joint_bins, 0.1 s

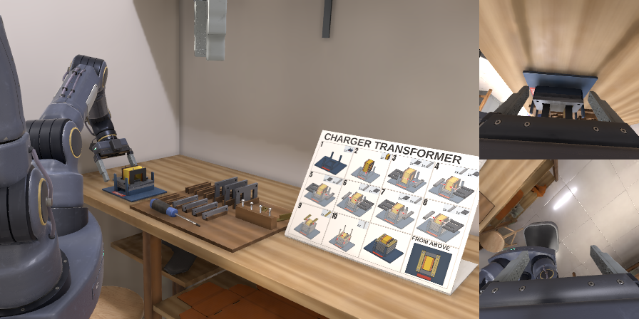R joints -92 14 -98 69 -6 111 -9, 346 -279 481, 0 0 -100, 0 -100 0, 110. L joints 76 47 -17 56 32 89 30, 193 670 46, 34 -47 -82, 81 59 0, 106. Torso joints 525. Base. Camera 260 -889 493, 20 95 -25, 98 -20 3

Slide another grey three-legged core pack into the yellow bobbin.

128 128 128 128 128 128 128 255 128 128 128 127 128 129 128 153 128 128 128 128
